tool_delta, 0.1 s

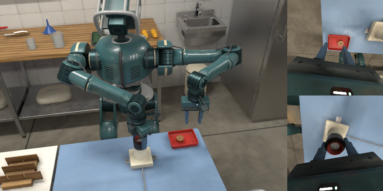R -43 807 792, 0 100 -1, 59 -1 -81, 55. L 193 749 860, 0 100 1, -100 0 1, 45. Base. Camera 919, -2 58 82, 100 3 0

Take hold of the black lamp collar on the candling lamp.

R500499500501500500515 L500500500
